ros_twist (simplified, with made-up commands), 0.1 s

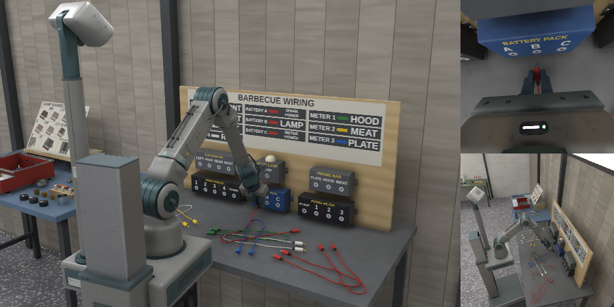R 661 -106 49, 53 -7 -85, -16 -99 -2, 13. Camera -1039 -737 773, 88 40 -27, 41 -91 -2

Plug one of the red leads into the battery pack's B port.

twist: {linear: {x: 0.000, y: 0.000, z: 0.000}, angular: {x: 0.00, y: 0.00, z: 0.00}}
gripper: {position: 0.000}
